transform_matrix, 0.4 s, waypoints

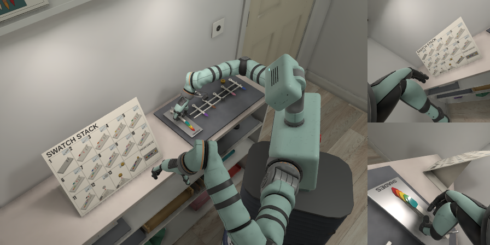R 547 -144 37, -2 1 -100, 54 84 0, 5, tips 14 27 90, 15 53 92, 5 36 61. L 420 356 329, 0 0 -100, -100 0 0, 81, tips 13 10 103, 18 -89 104, 3 -90 105. Base. Camera 235 859 1184, 19 -64 -75, -96 -29 0
right matrix: -0.841 0.541 -0.020 0.547 0.541 0.841 0.012 -0.144 0.023 -0.001 -1.000 0.037; gripper: 0.005; thumb: 0.014 0.027 0.090; index: 0.015 0.053 0.092; middle: 0.005 0.036 0.061
left matrix: 0.000 -1.000 -0.001 0.420 -1.000 0.000 -0.001 0.356 0.001 0.001 -1.000 0.329; gripper: 0.081; thumb: 0.013 0.010 0.103; index: 0.018 -0.089 0.104; middle: 0.003 -0.090 0.105
base: 0.000 0.000 0.000

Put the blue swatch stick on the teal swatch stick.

right matrix: -0.841 0.541 0.000 0.536 0.541 0.841 -0.001 -0.161 -0.001 0.000 -1.000 0.061; thumb: 0.015 0.027 0.090; index: 0.015 0.052 0.092; middle: 0.005 0.036 0.062
left matrix: 0.000 -1.000 -0.002 0.420 -1.000 0.000 0.000 0.356 0.000 0.002 -1.000 0.329
